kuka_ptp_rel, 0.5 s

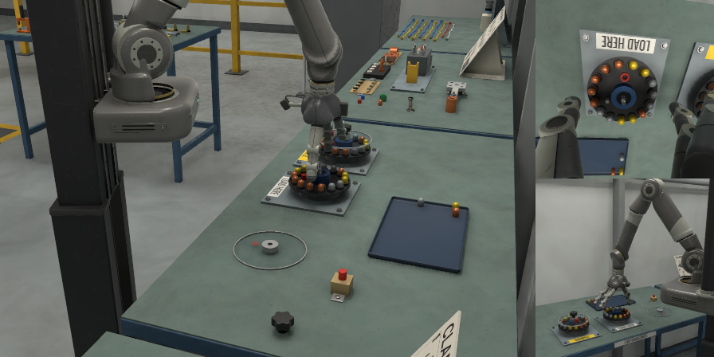R joints -19 28 -11 128 12 28 -86, 471 77 105, 2 5 -100, 33 94 5, 152, tips 0 -89 178, 30 125 157, 0 89 179, -30 125 157. Torso joints 873. Base. Camera 316 -1314 666, 1 91 -41, 100 -2 0

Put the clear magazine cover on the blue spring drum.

PTP_REL {A1 -1.08, A2 -3.59, A3 -1.61, A4 0.45, A5 -2.97, A6 3.61, A7 0.62}
GRIP(133.5)
SET_thumb({thumb_x 0.0, thumb_y 13.1, thumb_z 0.0})
SET_middle({middle_x 0.0, middle_y -14.1, middle_z 0.0})
